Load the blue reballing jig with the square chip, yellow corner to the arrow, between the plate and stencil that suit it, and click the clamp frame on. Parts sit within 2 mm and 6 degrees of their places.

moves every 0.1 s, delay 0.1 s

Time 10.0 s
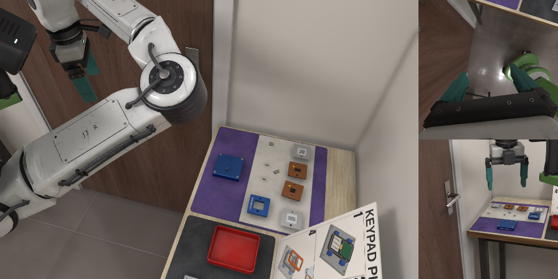C549 R431630403512599501515499401094e487590352

hold
B502505500
B506518500
B510531500
B513539500
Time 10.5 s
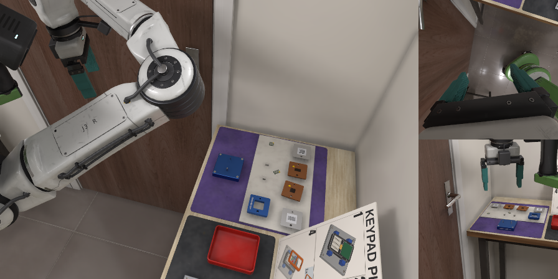C549 R428630411512599501515499401094e484590360

B514541499
B512535499
B507521500
hold
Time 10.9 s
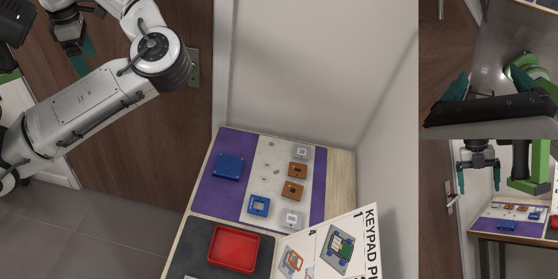C549 R424630425512599501515499401094e479590374

hold
hold
hold
hold
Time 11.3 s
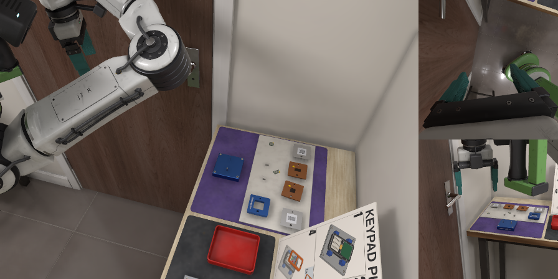C549 R424630426512599501515499401094e479590374

hold
R504501498500501500476e501497494
R511504496500501499500e503493485
R521507493500502498500e506492475
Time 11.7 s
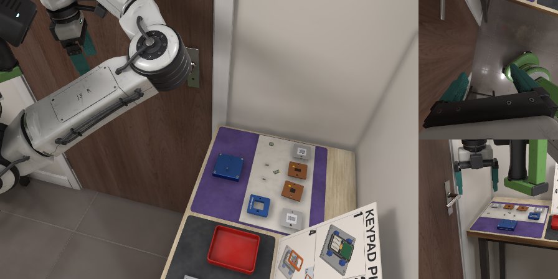C549 R426631425513599500514499401094e480589371

R530510490501503497500
R539514486501505496500
R545517484500505496500
R548517483500505496500
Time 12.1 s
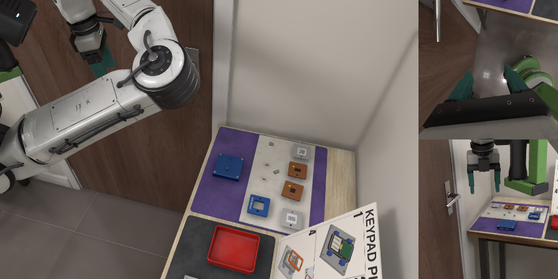C549 R442637419518598500508499400070e485591357

R549517482501505496500e504500455
R549517482500506495500e502497456
R548517482500506495500e502504462
R548518483500505495500e503512466
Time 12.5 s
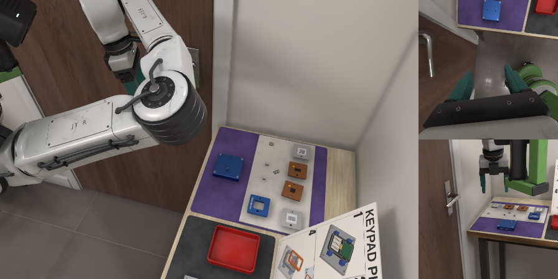C549 R463645411524597499499499400070e486593338

R548517483500505495500e501511469
R548517483500506495500e500511471
R549517483500506495500
R549517483500505495500
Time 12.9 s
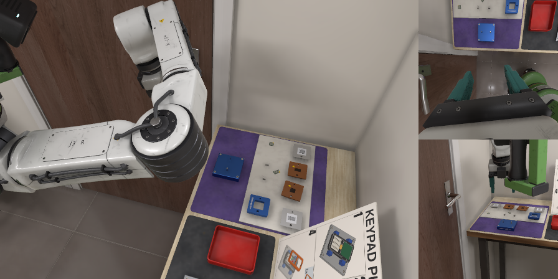C549 R484653404530595496491499400070e486598326

R548517483500505495500
R548518483499506494500
R548517483499506492500
R548517484499505489500
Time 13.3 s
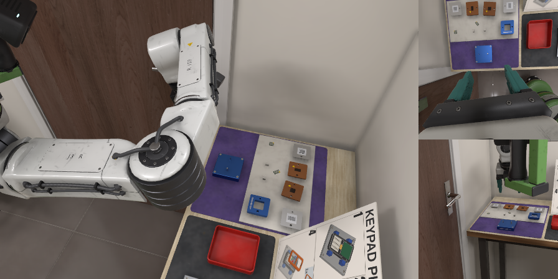C549 R505660396538592492483499401070e486602318

R548516483498505487500
R547516484498506487500
R547516484497506487500
R548516484497505487500
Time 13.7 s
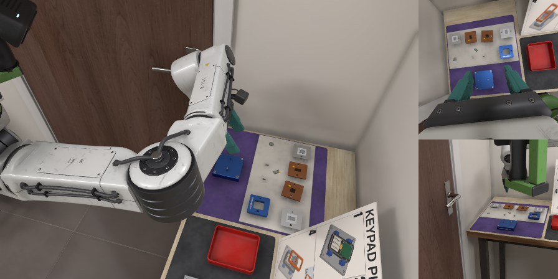C549 R526668388553583485474499403070e486605316

R547516484497505487500
R547517484497505487500
R546518486496505487500
R545519486496506486500
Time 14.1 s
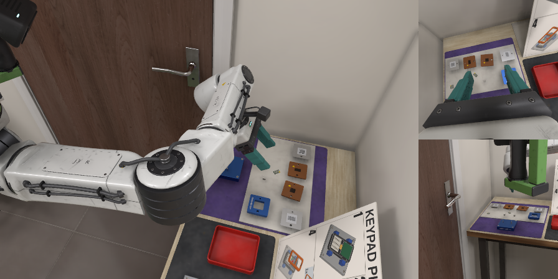C549 R547676381566571476467499406070e487610318

R541522487496506486500
R533524489497504489500
R525526493498502494500
R517528496499501497500
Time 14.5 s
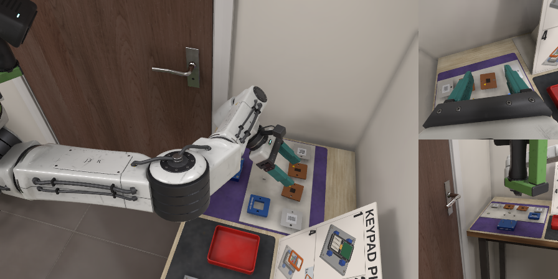C549 R562686375574559468461500408070e489618323

R510529498
R504523500
R500515501
R499507501
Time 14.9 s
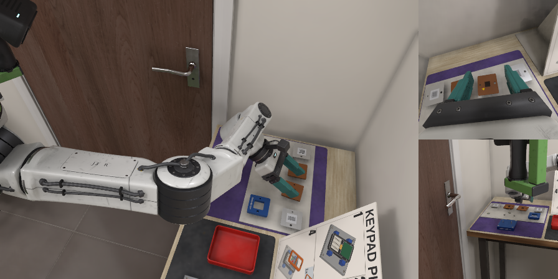C549 R564696375574559468460500408070e490625326

hold
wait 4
R500499501
hold
hold
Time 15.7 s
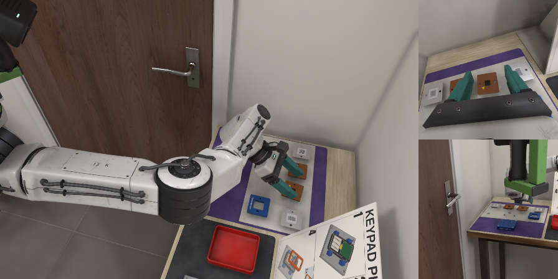C549 R564697375574559468460500408070e490625326

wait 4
R500505501
R501510502
R503515504
R504517504
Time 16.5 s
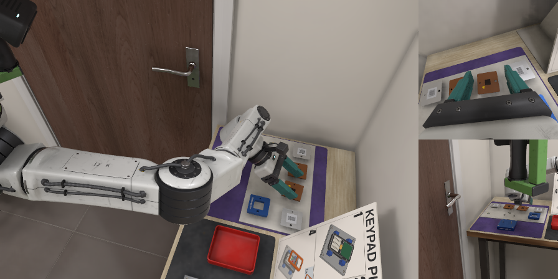C549 R565700376574559468460500408070e490628328

R502515503
R500510501
hold
R500501500
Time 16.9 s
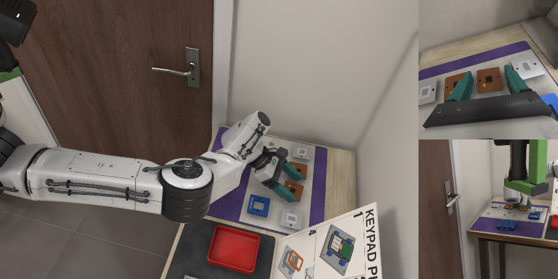C549 R566705377574559468460500408070e490631330

R500500500500500500480
hold
hold
hold
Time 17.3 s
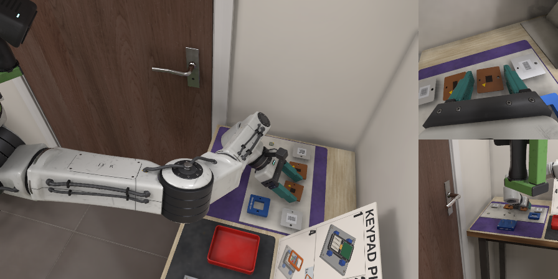C549 R566705377574559468460500408058e490631330

hold
hold
hold
R500499500500500500493
hold
R500499500500500500504
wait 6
R500495500
R499488500
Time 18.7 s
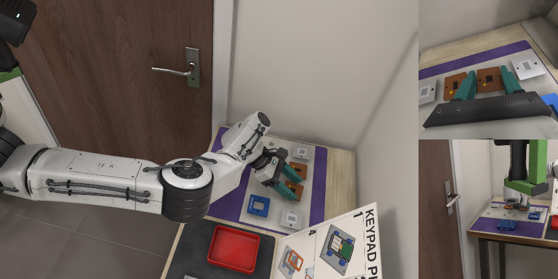C549 R566705377574559468460500408055e490631330

R495479502
R488474505
R473480512500498500500
R460490519500497500500
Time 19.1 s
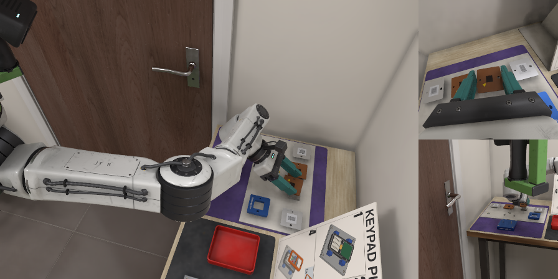C549 R562696379575559468461500408055e490625327

R453497523500497500500
R452499524500497500500
R451499524500497500500e502497515
R451499524500497500500
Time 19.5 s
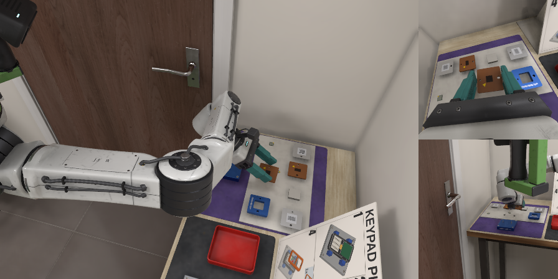C549 R542695388576559473466500406055e491623331

R452499524500497500500e502494525
R456501522500497500500
R465504517499497500500e500488529
R475508512e499486529
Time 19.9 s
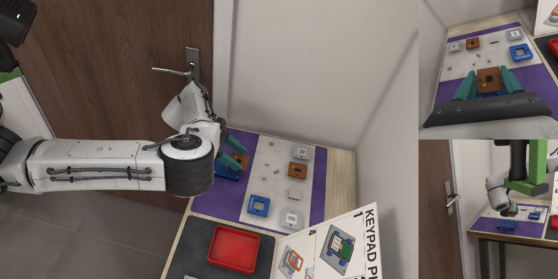C549 R522695398578558477471500404055e491620342

R485510507500499500500e500496518
R494510503
R499505501
hold
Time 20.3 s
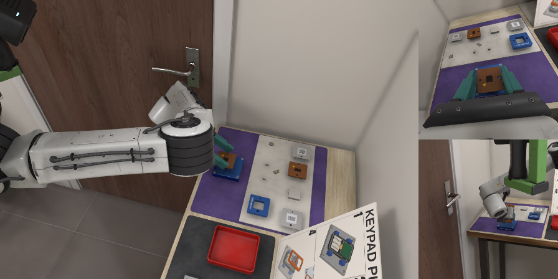C549 R517699401578558477472500404055e491620347

hold
hold
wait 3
R501500499
R502500499
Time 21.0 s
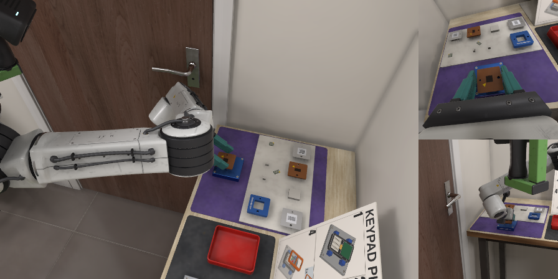C549 R517699401578558477472500404055e491620347

R504500499
R504500499
R504501498
R504501499
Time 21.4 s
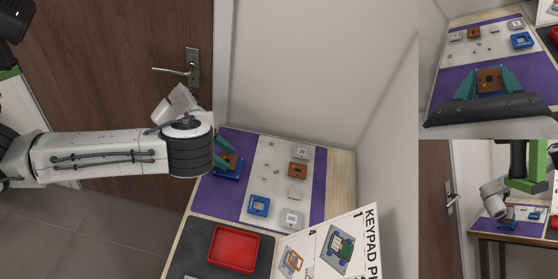C549 R519699400578558477472500404055e491620346

R503502499
R502503499
R501504500
R500504500
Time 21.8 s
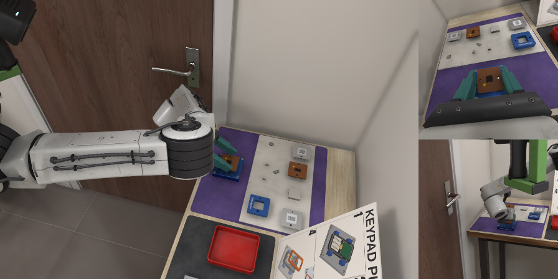C549 R520701400578558477472500404055e491621346

R499504500
R500505500
R500505500
R500504500
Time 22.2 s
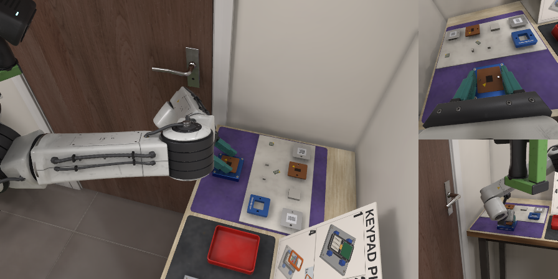C549 R520703400578558477472500404055e491623346

R500503500
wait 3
R500500500500500500514
R500500500500500500513
hold
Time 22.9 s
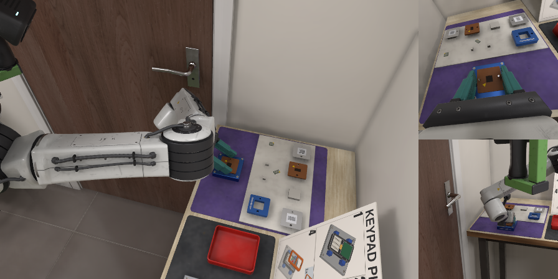C549 R520704400578558477472500404055e491623346

hold
hold
hold
hold
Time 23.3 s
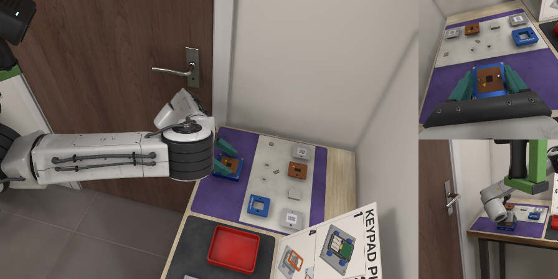C549 R520704400578558477472500404068e491623346

hold
R499495499
R500489500
R501479501
R505473503500500500460
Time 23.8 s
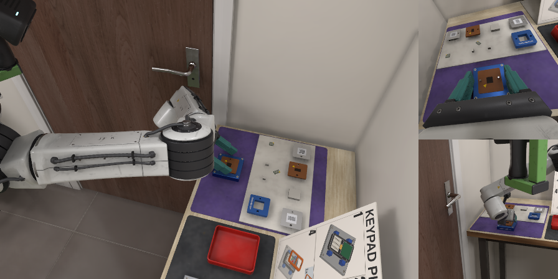C549 R520699400578559478472500404068e491620345

R518477511500499500460
R531486521500499501460
R539494527500499501500
R541499528500498500460
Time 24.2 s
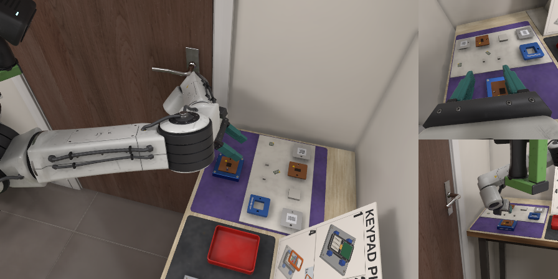C549 R532693408578559478473499404054e491617349

R542501529501498500500
R541501529501498500500
R539504527500498500500
R536508525500497500500
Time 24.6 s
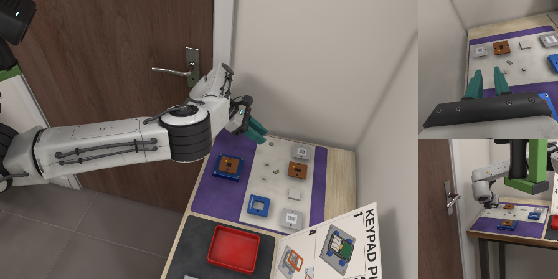C549 R549694420578560480475499403023e490622358

R525516518
R514523510
R506521504
R501514501
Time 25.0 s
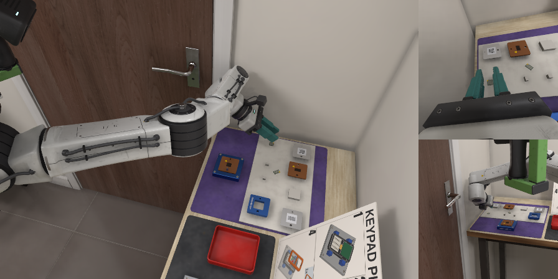C549 R557701425578560481477499403023e488629365

hold
hold
R500500500
hold
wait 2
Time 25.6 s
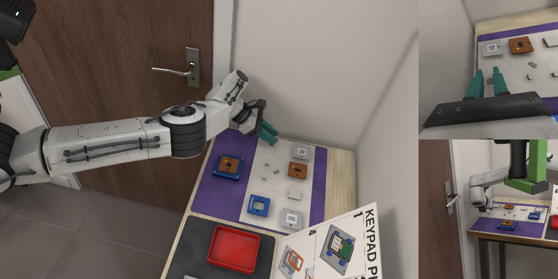C549 R557703425578559481477500403023e488630366

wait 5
R500503500500501500500
R500507499
R500509500
R500507500
R500505500
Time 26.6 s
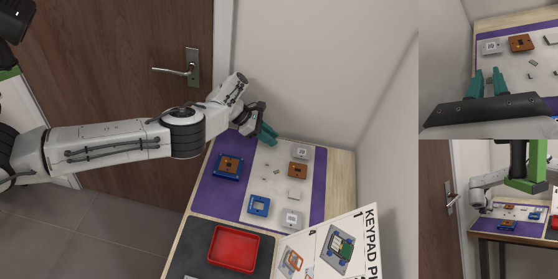C549 R557706425578560481476500403023e487632367

R500504500
hold
hold
hold
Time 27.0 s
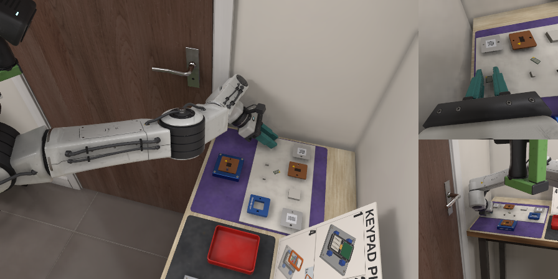C549 R557708425578559481476500403023e487633367

R500500500500501500488
hold
hold
hold
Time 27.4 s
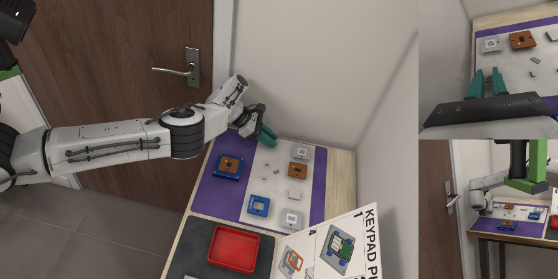C549 R557708425578559480475500403015e487633368

R500500499500500500495
hold
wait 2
R500494500
R499488500
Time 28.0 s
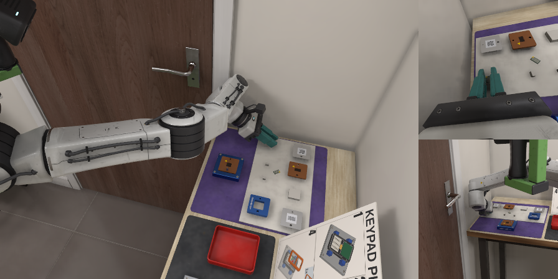C549 R557707425578559480475500403014e487633367

R498477499
R497470498500499500500
R495475496500493500500
R491485494500487500500
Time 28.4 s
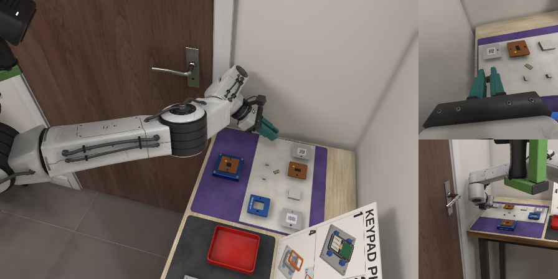C549 R556697424579559484480500402014e489625362

R488493492500484500500
R486497491500482500500e505483466
R485499491500481500500
R483499490500480501500
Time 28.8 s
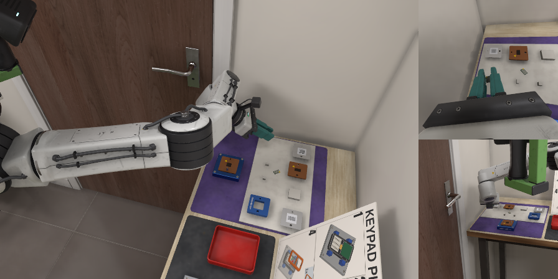C549 R550695421581559505506500400014e491618347

R483499490500480501500
R483500490500481500500
R484499491500481500500
R484499490501481500500e495487468
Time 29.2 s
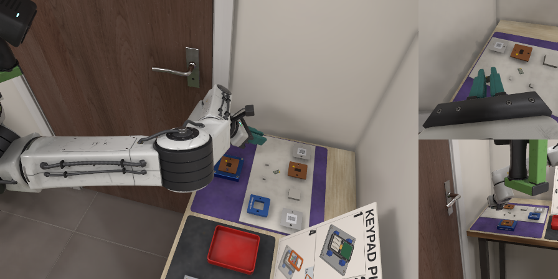C549 R542695417575560527534500406014e490613331

R483500490501481500500
R482500490500480500500
R483499490500480500500
R484500490500481501500
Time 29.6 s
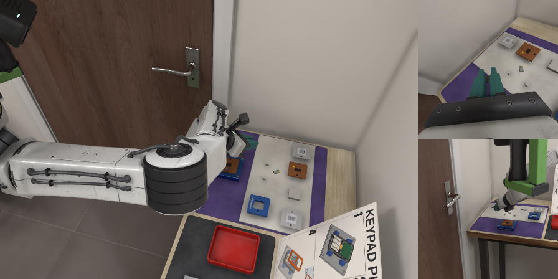C549 R535694412565559548560500420014e487609318

R483500490500481501500e491498470
R483499490500480500500e490503468
R483499490500480500500e490497474
R483499490500481500500e492490485
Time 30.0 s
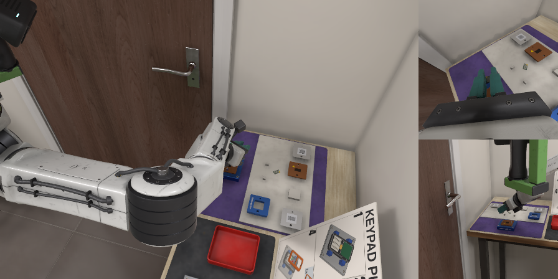C549 R527695408548560564580500441014e483608307

R483499490501481500500e494484493
R484500490501481500500e496480501
R487502493500483500500e499481508
R490504495499486501500e501487511
